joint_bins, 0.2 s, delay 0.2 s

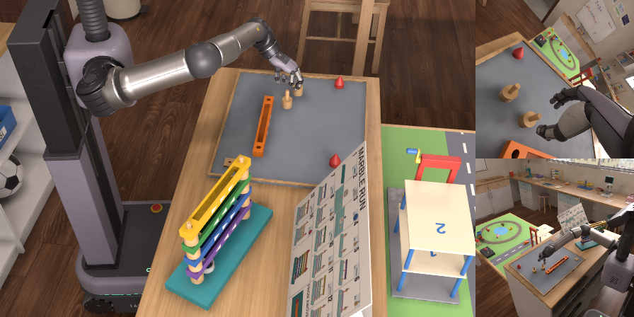R joints 110 3 65 76 -102 -77 101, 574 69 920, 0 0 -100, 90 -43 0, 43, tips 13 12 105, 20 68 105, 5 67 106, -9 34 56. Torso joints 713. Base. Camera 447 -1278 1961, -2 70 -71, 100 -1 -3

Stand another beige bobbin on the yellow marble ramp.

119 127 126 126 121 131 133 137 128 128 128 128 128 128 128 128 128 128 128 128 127 128 128 128
